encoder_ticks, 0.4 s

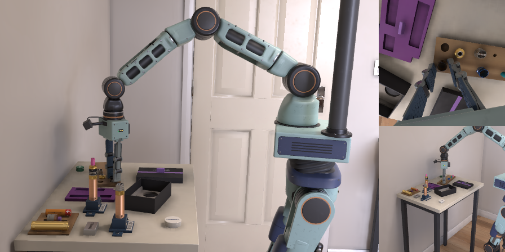R joints -10 57 14 75 -16 49 -20, 603 186 39, 0 -1 -100, 74 -67 0, 31. Torso joints 440. Base. Camera 104 1507 498, 18 -96 -21, -98 -20 3
1938,2699,2209,2905,1865,2611,1823,31,440,0,0,2048

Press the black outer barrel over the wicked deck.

1938,2699,2209,2904,1865,2611,1823,0,440,0,0,2048
